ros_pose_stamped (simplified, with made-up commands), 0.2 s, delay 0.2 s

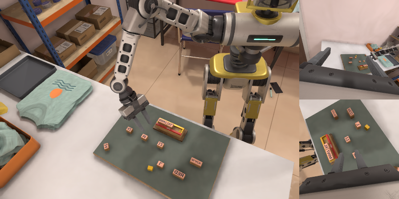R 386 -431 119, 32 44 -84, 80 -60 0, 34. L 373 109 440, 66 -71 -24, -71 -69 13, 110. Base. Camera 801 -290 831, -60 -16 -78, -15 99 -8
right_pose: {position: {x: 0.3857, y: -0.4312, z: 0.1188}, orientation: {x: -0.857, y: -0.429, z: -0.255, w: 0.131}}
right_gripper: {position: 0.0337}
left_pose: {position: {x: 0.3727, y: 0.1092, z: 0.4398}, orientation: {x: 0.740, y: -0.268, z: 0.547, w: 0.285}}
left_gripper: {position: 0.1100}
base: {forward: 0.0000, left: 0.0000, turn_left: 0.000}

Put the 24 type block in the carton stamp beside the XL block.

right_pose: {position: {x: 0.4295, y: -0.5280, z: 0.1018}, orientation: {x: -0.911, y: -0.296, z: -0.273, w: 0.090}}
right_gripper: {position: 0.0367}
left_pose: {position: {x: 0.3728, y: 0.1093, z: 0.4398}, orientation: {x: 0.740, y: -0.267, z: 0.547, w: 0.285}}
base: {forward: -0.0001, left: 0.0000, turn_left: 0.000}
